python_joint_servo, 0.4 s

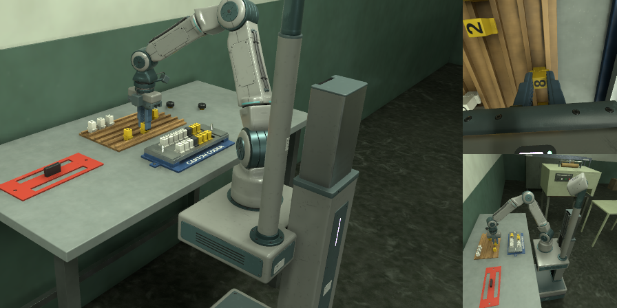R joints 36 27 43 108 -23 53 -73, 530 -22 44, 1 0 -100, -100 0 -1, 19. Torso joints 431. Base. Camera -621 1141 723, 51 -75 -43, -81 -59 7
arm.servo_j([0.635, 0.474, 0.748, 1.883, -0.396, 0.931, -1.276])
arm.gripper.move(0.019)
torso.move(0.431)
base.move(0.000, 0.000, 0.000)

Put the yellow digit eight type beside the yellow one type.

arm.servo_j([0.685, 0.399, 0.786, 1.857, -0.329, 1.012, -1.337])
arm.gripper.move(0.009)
base.move(0.000, 0.000, 0.001)
